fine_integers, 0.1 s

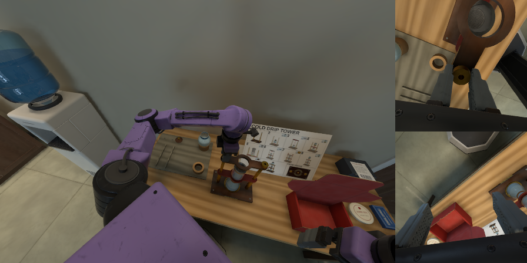R 280 -159 414, 0 0 -100, 0 100 0, 94. L 409 173 306, 0 0 -100, -74 -67 -1, 27. Base. Head 43 48. Camera 107 54 793, 49 46 -74, 68 -73 0
28030,-15886,41426,-6,-31413,-1,9400,40875,17341,30640,-28684,12687,-13,2708,0,0,0,7507,8363

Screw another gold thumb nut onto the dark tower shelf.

28066,-15910,41429,-14,-31414,-11,9400,40893,17348,30529,-22865,21593,15,2162,-2,-3,0,7501,8365
